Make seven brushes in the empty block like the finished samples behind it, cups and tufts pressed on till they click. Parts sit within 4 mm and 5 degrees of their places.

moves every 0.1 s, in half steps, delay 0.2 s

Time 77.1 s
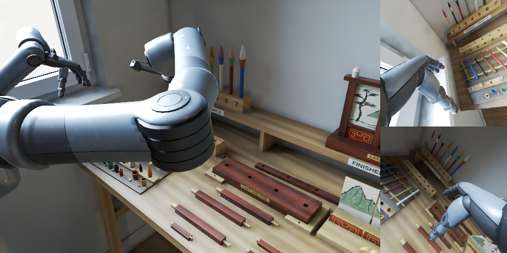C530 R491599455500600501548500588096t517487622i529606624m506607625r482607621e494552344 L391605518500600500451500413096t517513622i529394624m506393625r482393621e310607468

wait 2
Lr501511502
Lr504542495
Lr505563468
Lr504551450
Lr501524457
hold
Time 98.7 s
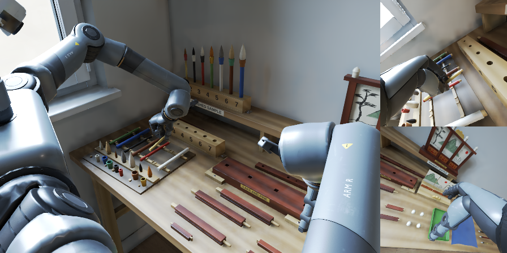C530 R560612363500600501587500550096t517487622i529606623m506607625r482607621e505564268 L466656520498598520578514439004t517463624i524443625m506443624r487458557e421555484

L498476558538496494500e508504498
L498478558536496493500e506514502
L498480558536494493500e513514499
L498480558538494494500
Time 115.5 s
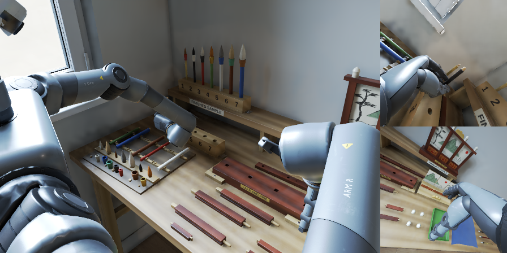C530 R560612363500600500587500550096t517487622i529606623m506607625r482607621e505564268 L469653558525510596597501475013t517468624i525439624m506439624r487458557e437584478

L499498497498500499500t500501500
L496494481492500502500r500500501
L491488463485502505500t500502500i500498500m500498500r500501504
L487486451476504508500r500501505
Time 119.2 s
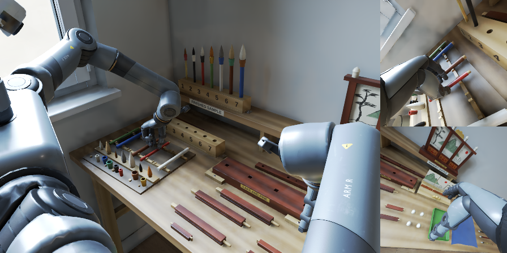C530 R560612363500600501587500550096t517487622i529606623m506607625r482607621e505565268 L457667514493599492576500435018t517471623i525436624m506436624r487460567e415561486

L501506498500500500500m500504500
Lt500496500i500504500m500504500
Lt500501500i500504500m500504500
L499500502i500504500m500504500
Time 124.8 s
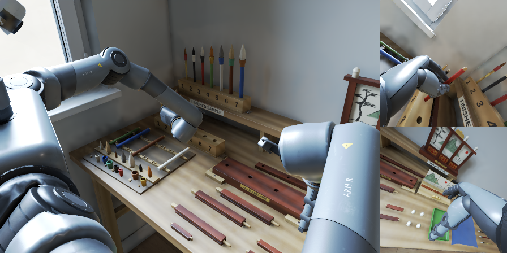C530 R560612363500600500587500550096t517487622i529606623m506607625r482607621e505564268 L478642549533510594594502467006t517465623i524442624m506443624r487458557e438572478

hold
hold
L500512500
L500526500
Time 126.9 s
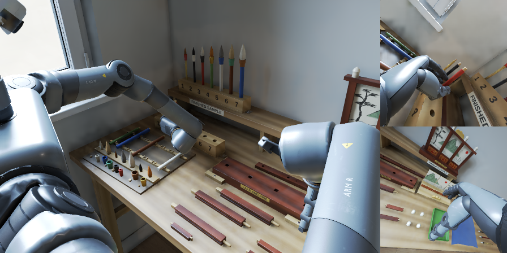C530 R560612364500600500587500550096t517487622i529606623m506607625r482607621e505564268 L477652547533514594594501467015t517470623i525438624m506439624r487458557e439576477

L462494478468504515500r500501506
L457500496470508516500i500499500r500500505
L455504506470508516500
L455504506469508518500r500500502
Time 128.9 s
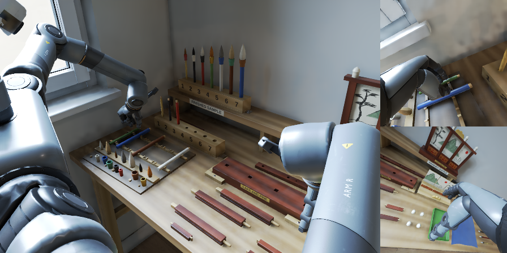C530 R560612363500600501587500550096t517487622i529606623m506607625r482607621e505564268 L430659544505599514579504439019t517471623i525435624m506436624r487460566e391554486

L468506508477508513500
L478506505485506509500
L489502502492502504500
hold
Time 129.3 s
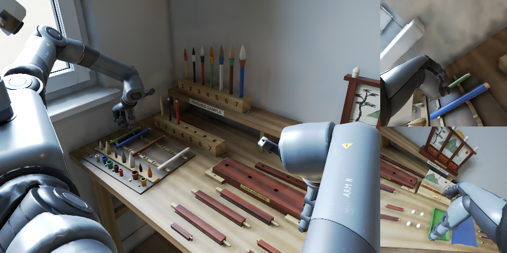C530 R560612363500600501587500550096t517487622i529606623m506607625r482607621e505564268 L422660545495600494576500435019t517471623i525435624m506436624r487460566e391556486

L498500499
hold
hold
L500500500
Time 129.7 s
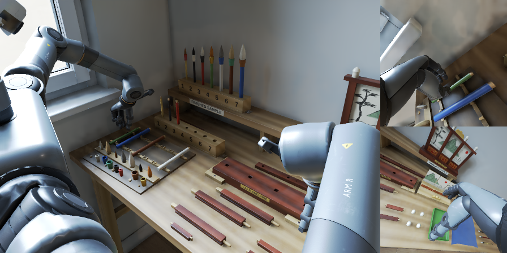C530 R560612363500600500587500550096t517487622i529606623m506607625r482607621e505564268 L421661545494599492576500435019t517471623i525435624m506436624r487460566e391556486

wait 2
L499520497
L497540493
L499544494
L498536499t500498500i500502500m500502500
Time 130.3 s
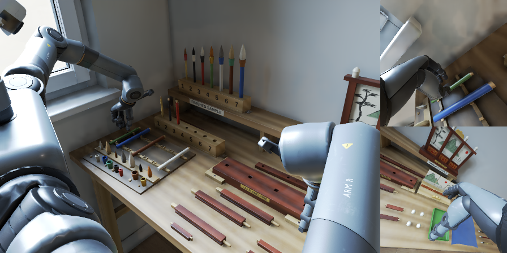C530 R560612363500600501587500550096t517487622i529606623m506607625r482607621e505564268 L420664544493599492576500435019t517471623i525435624m506436624r487460566e393558487

L500520500t500496500i500504500m500504500
L500506500i500504500
Lt500497500i500505500m500504500
Lt500501500i500505500m500504500
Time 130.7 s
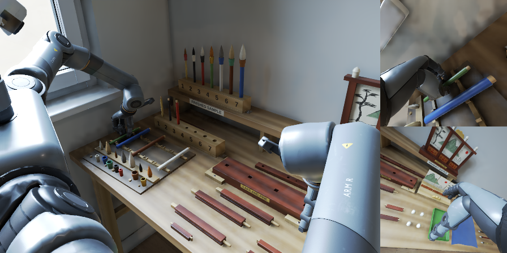C530 R560612363500600500587500550096t517487622i529606623m506607625r482607621e505564268 L420670544493599492576500434014t517469623i525438625m506438624r487460566e395560487

Li500505500m500504500
Lt500499500i500501500m500499500
Lt501493498i500501499m500500499r500500499
Lt501487496i500503498m500502498r500500497
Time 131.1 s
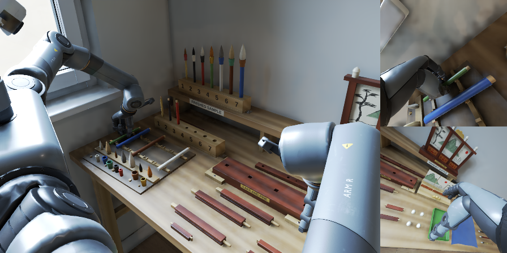C530 R560612363500600500587500550096t517487622i529606623m506607625r482607621e505564268 L420670544493599492576500434011t517470623i524442625m506442624r487460566e395560487

Lt501486496i500506498m500505498
Lt501489497r500500497
L500496500r500500497
L500476500m500505498r500500497
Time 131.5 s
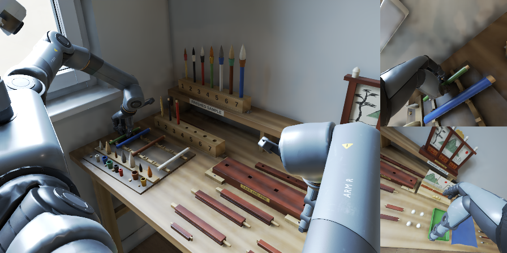C530 R560612363500600501587500550096t517487622i529606623m506607625r482607621e505564268 L420670544494599492575500434008t517466623i525441625m506441624r487460564e395560487

L506452499503500499500r500500497
L530442491515500495500
L554446483525498490500r500499497
L566456479531498489500
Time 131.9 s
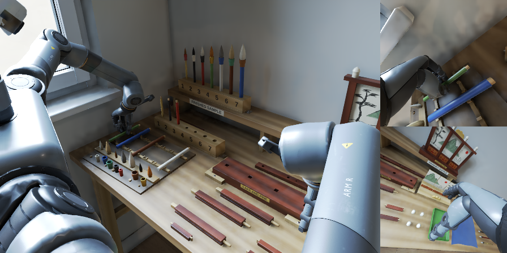C530 R560612363500600500587500550096t517487622i529606623m506607625r482607621e505564268 L422663544494600494576501435008t517466623i525442625m506442624r487460560e392556486

L569464478534498489500
L572470478534498489500r500499499
L572470478534498489500
L570470477534498489500
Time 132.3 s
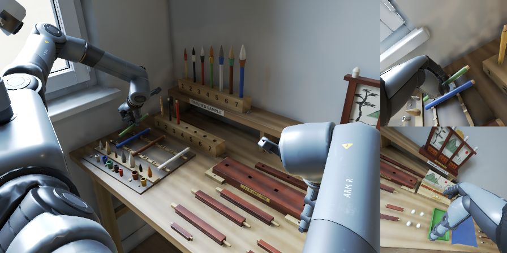C530 R560612363500600500587500550096t517487622i529606623m506607625r482607621e505564268 L436654541503598519576510436008t517466623i525442625m506442624r487459558e394553486

L569470478535500487500
L569472478535500487500
L569472478534498489500
L571472480534498489500
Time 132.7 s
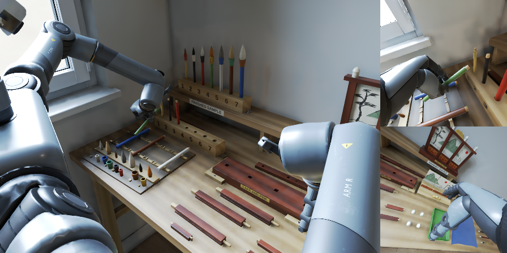C530 R560612363500600500587500550096t517487622i529606623m506607625r482607621e505564268 L452647537512589544578519440008t517466623i525442625m506442624r487458557e403553486

L571474480535498487500
L570474481535498487500
L570474484534498489500
L577478493535498490500
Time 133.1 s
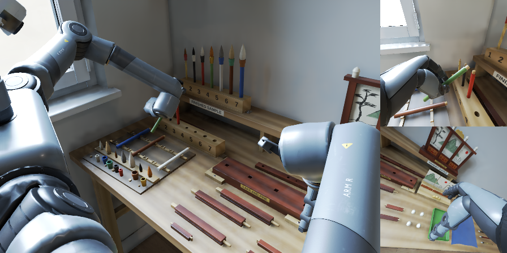C530 R560612363500600500587500550096t517487622i529606623m506607625r482607621e505564268 L468640534519573565580527446008t517466623i525442625m506442624r487458557e417555485

L580484505534500489500
L581498529525500490500
L576512552519500493500
L555518555509500497500
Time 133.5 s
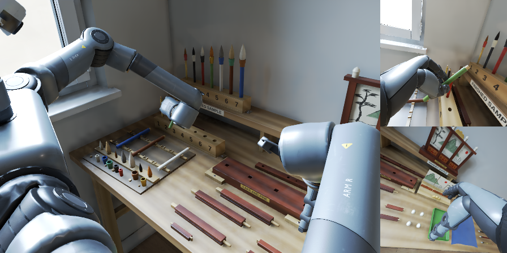C530 R560612363500600500587500550096t517487622i529606623m506607625r482607621e505564268 L486635534525553581583532454008t517466623i525442625m506442624r487458557e434562480

L534516544
L514508526
hold
hold
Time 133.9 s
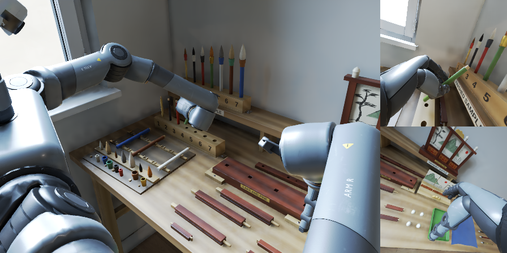C530 R560612363500600500587500550096t517487622i529606623m506607625r482607621e505564268 L497638544525547585584533457008t517466623i525442625m506442624r487458557e442570476

hold
hold
hold
hold
L497514498504502498500
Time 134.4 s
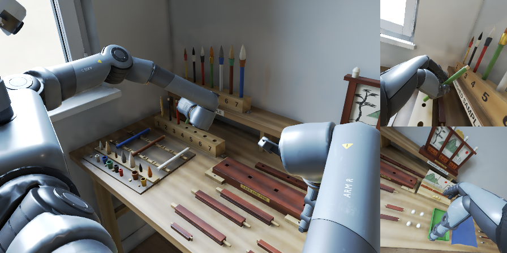C530 R560612363500600500587500550096t517487622i529606623m506607625r482607621e505564268 L497638545525547584584533456008t517466623i525442625m506442624r487458557e441570476

L495526497507502497500
L497528498
L499518502502500497500
L496510499504500491500
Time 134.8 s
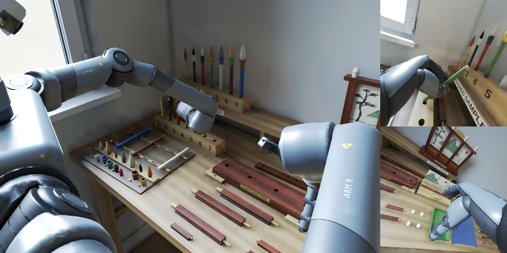C530 R560612363500600501587500550096t517487622i529606623m506607625r482607621e505564268 L496642544527544585583533456008t517466623i525442625m506442624r487458557e442573475

L491500496508500484500
L484496492511500476500
L478496490514498471500
L473498490515498469500
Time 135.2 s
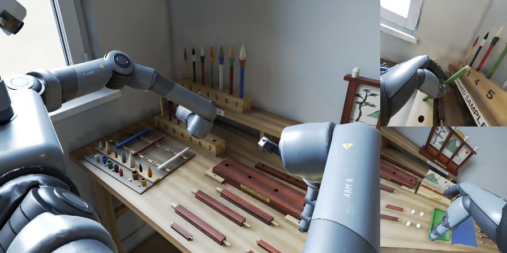C530 R560612363500600501587500550096t517487622i529606623m506607625r482607621e505564268 L495643544532536587587526457008t517466623i525442625m506442624r487458557e441574476

L473500490516498468500
L474502488515498467500
L476504489513500470500t502490497i499507497r500499499e499504502
L481504492512500479500e504500498
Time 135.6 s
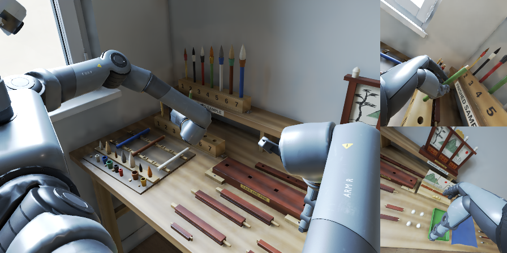C530 R560612363500600501587500550096t517487622i529606623m506607625r482607621e505564268 L489642541538517591591509460008t517466623i525442625m506442624r487458557e438575478

L489504495506498487500e508500496
L495504497502498494500
hold
hold
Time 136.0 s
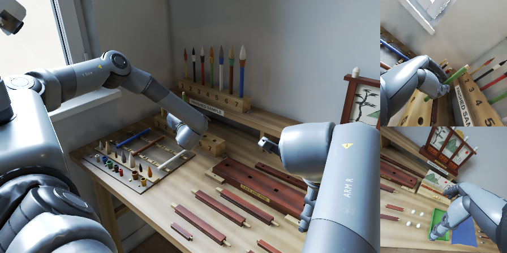C530 R560612363500600501587500550096t517487622i529606623m506607625r482607621e505564268 L487643540540508592592500460008t517466623i525442624m506442624r486457556e439574477

hold
L500512500
L500524500
L498532499
L498532499
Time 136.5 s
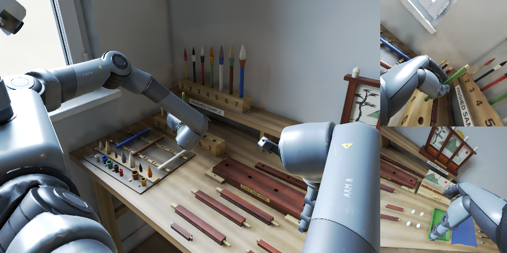C530 R560612363500600501587500550096t517487622i529606623m506607625r482607621e505564268 L487645540539508592592500460008t517466623i525442624m506442624r486457556e440577477

L500532500
L499528502t500492498i500505498m500503498
L497520501t500497500i500501500m500501500
L498510503t500501500i500499500m500499500
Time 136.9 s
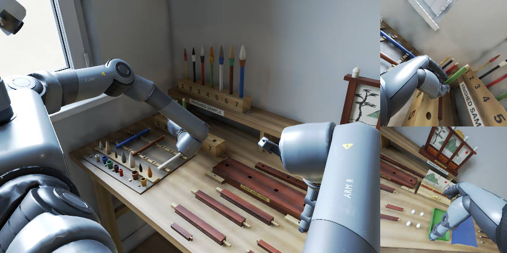C530 R560612363500600501587500550096t517487622i529606623m506607625r482607621e505564268 L487651540540508592592501460008t518467623i524442624m506442624r486457556e442582475

Li500498500m500498500
Lt500501499i500497500m500497500
hold
hold
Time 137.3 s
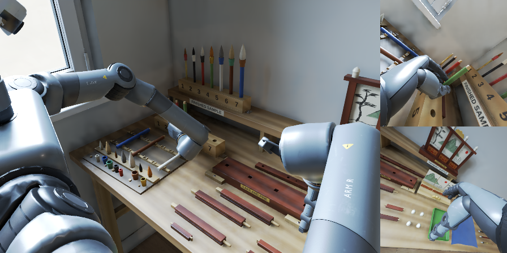C530 R560612363500600501587500550096t517487622i529606623m506607625r482607621e505564268 L487653540540508591592500460012t518469623i525441624m506441624r486457556e442583475

hold
hold
L492494483493500503500t501499500
L485490464486500507500t501500500i500498500m500498500
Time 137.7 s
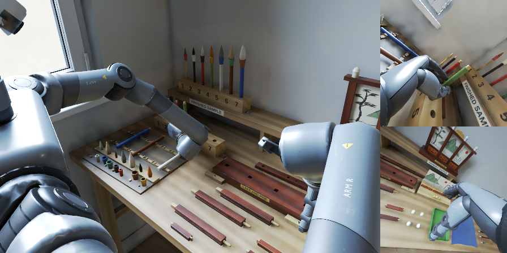C530 R560612363500600501587500550096t517487622i529606623m506607625r482607621e505564268 L486653540540508591592500460015t518470623i525439624m506439624r486457556e442583475

L481486452476502511500r500500501
L481488449471504515500t499501500i500497500m500497500r500501505
L485492457470504516500i500497500
L491500466471506519500t499501501m500498501r500501505
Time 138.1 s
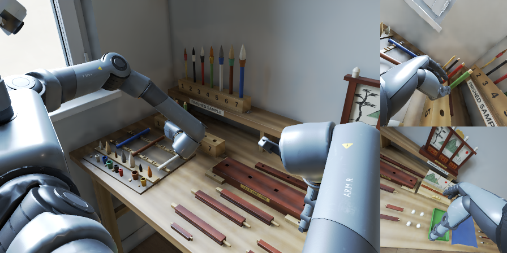C530 R560612363500600501587500550096t517487622i529606623m506607625r482607621e505564268 L483651531539526588591501459017t518470623i525437624m506437624r486457558e436573479

L495504471471508519500r500501505
L496504473469508518500r500501505
L496502473469506518500r500501504
L496502473471506519500
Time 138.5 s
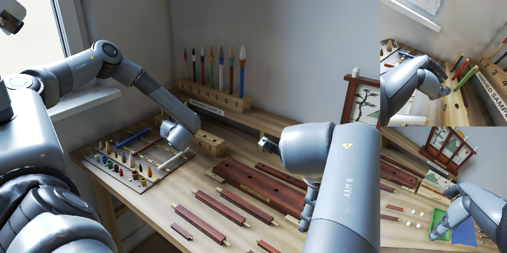C530 R560612363500600500587500550096t517487622i529606623m506607625r482607621e505564268 L481653524537550578589504455020t517471624i525435624m506435625r487459565e431566482

L495504475471508519500
L495504475471508519500
L495504475469506518500
L496504473469506518500
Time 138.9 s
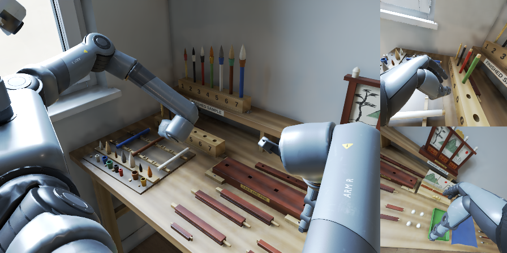C530 R560612363500600501587500550096t517487622i529606623m506607625r482607621e505564268 L479655518532571563586506449020t517471624i525435624m506435625r487460567e427562483

L496504473472506517500
L497504476472506517500
L497506476471508519500
L497506476469508518500
